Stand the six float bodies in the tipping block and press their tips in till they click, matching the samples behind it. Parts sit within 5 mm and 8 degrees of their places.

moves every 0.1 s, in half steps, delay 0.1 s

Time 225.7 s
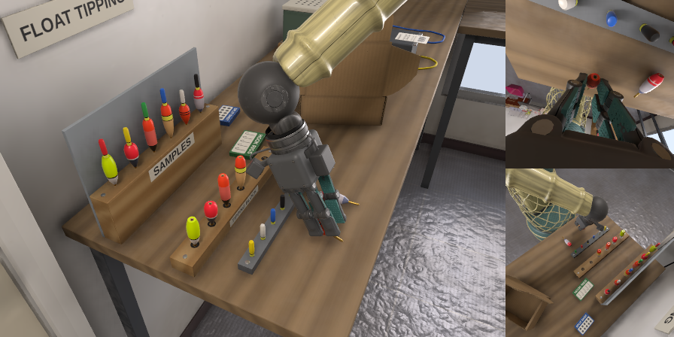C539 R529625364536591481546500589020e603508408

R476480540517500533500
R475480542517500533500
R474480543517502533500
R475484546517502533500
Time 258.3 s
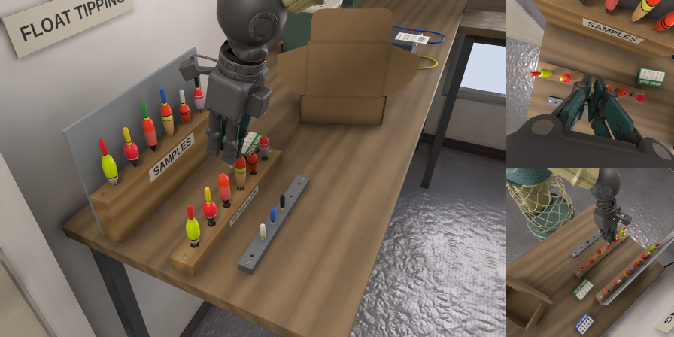C539 R488601382478597512547500588007e607492394

R491508505e491508501
R497504501e496502500
R500504500e497502501
R500504500e498502499
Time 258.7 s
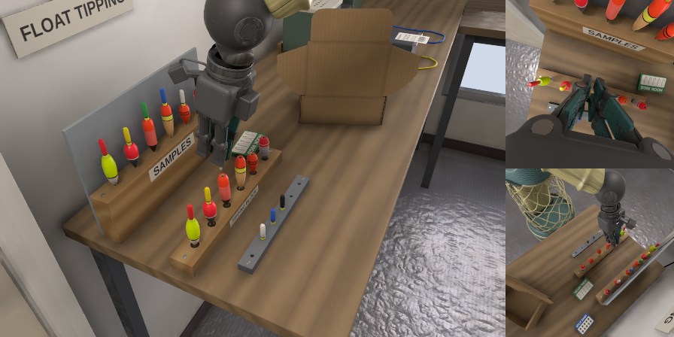C539 R485603382478597512547500588007e605494394

Re498502499
R501500498
R501500498
hold
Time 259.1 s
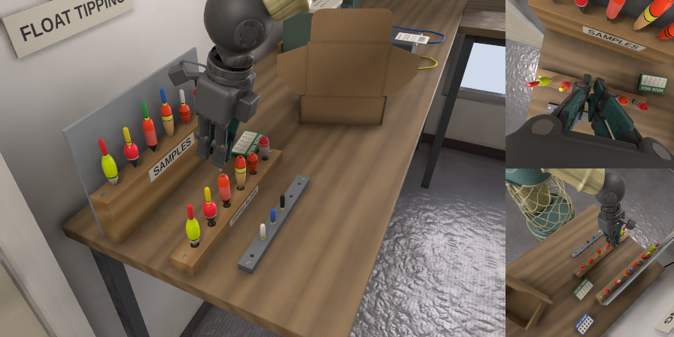C539 R485604383478597512547500588007e605494394

hold
R501504498503500499500
R503510499503500497500
R501512498
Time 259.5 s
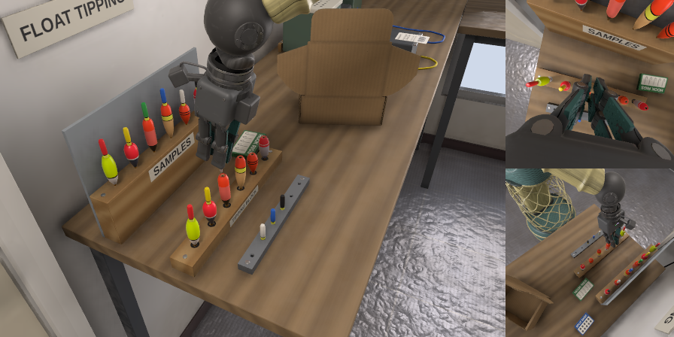C539 R485605382478597513547499588007e604494394

R501512498
R503514499
R503516499
R503516499e497508507
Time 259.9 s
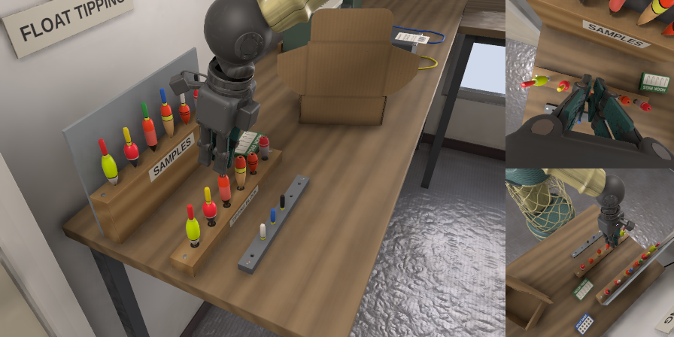C539 R486607382479597513547499588007e603495393

R502516501
R502512501
hold
hold
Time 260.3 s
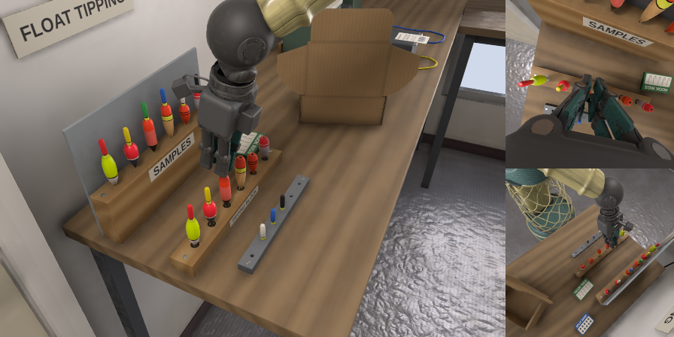C539 R486609382478597513547499588007e603495394

hold
hold
R500510500498500499517
hold
hold
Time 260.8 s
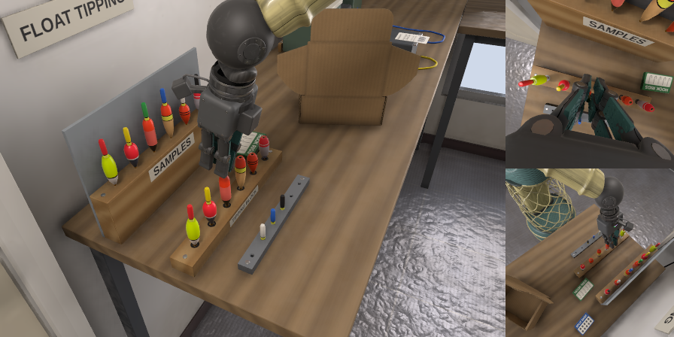C539 R486609382479597512547499588014e603496394

R500500500
hold
hold
hold
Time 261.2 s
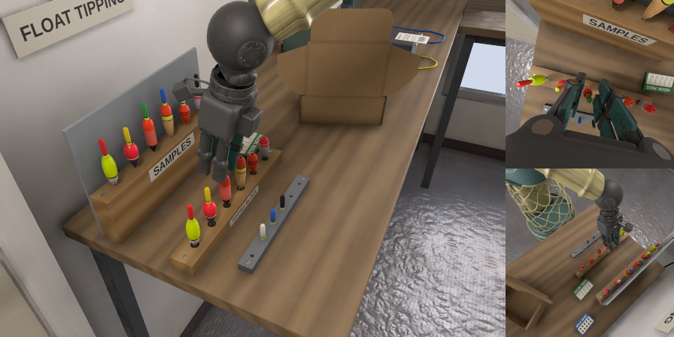C539 R486610382479597512547499588024e603496394

R512494492
R530490484502502501503
R555504475
R574526467499500502500e533468494
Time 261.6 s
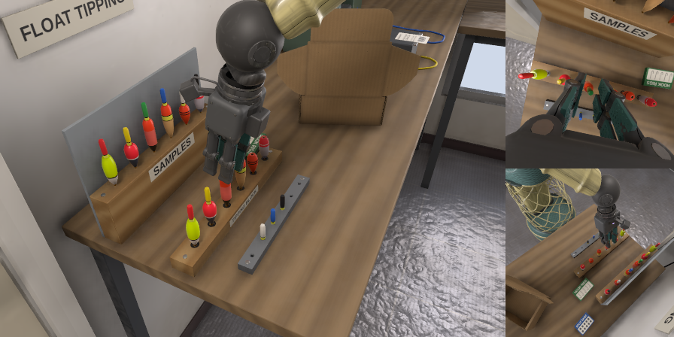C539 R491609380478597513548499588027e605493393

R572544471e524478494
R560554479e509486488
R537562483500500500500e488500487
R517560490e477510489
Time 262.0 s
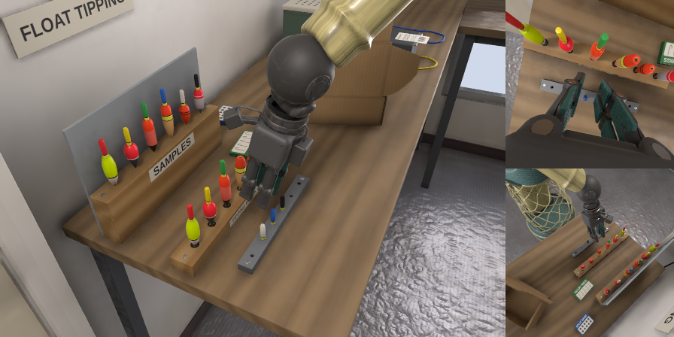C539 R505619374477597513547500588027e609488391

R506546496
R502530501
R502514501
hold
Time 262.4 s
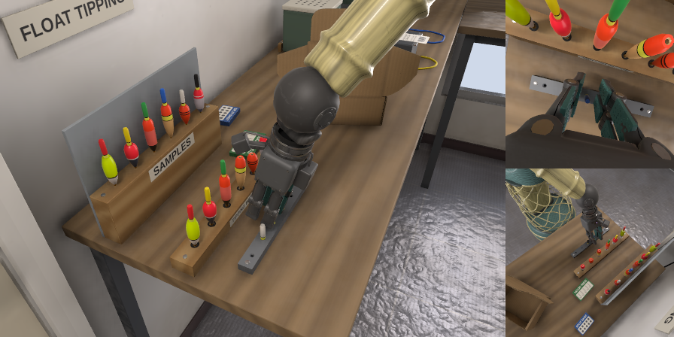C539 R507628374477597513548500588027e605490388

hold
hold
hold
R499498497
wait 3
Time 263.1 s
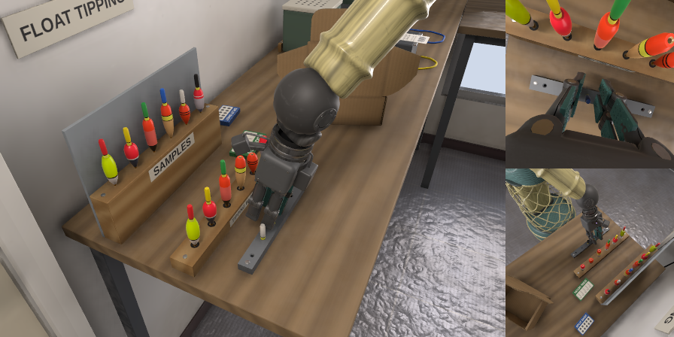C539 R506628373477597513548500588027e605490388

R500500500500500500472
hold
hold
hold
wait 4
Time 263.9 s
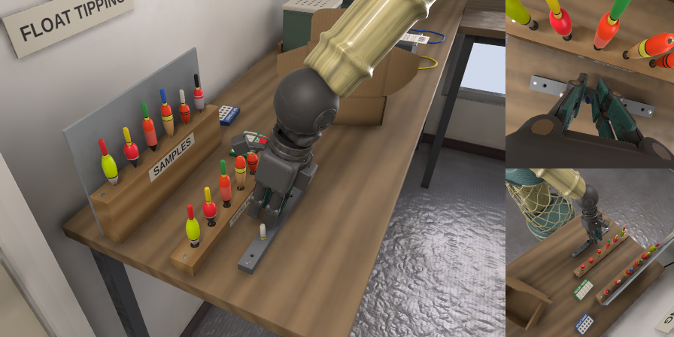C539 R506628373477597513548500588009e605490388

hold
hold
R501492498
R501480498
R498462506
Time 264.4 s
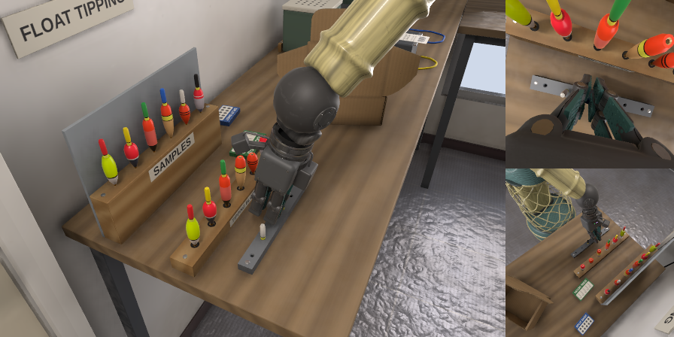C539 R506627373477597513548500588007e605490388

R494440515e533490524
R486428529e540494535
R480424546e536500538
R473430556
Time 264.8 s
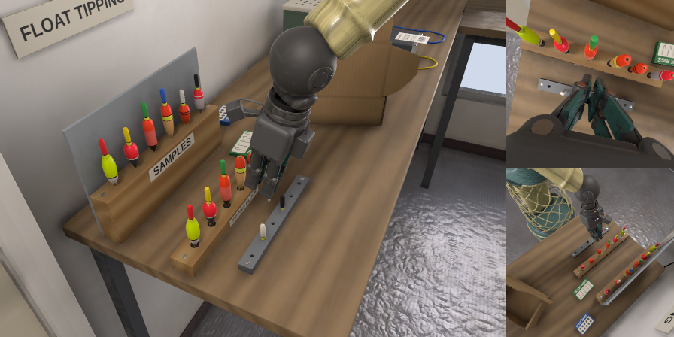C539 R504614378477597513547500588007e612488393

R469434561
R467450556
R464472546
R465492533e485522516
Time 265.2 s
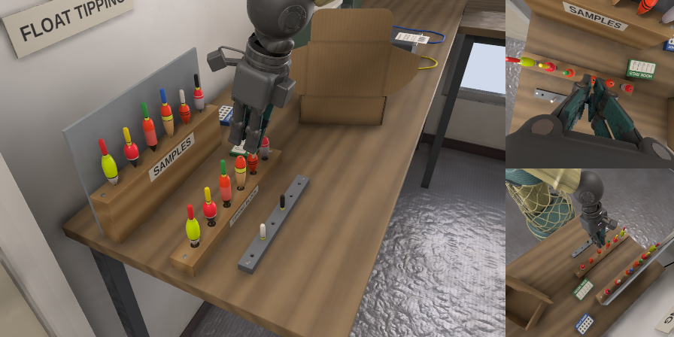C539 R497601391477597512547500588007e616489399

R473504519e485520511
R486510509e488512502
R496506500e494504498
R499504497e498500499
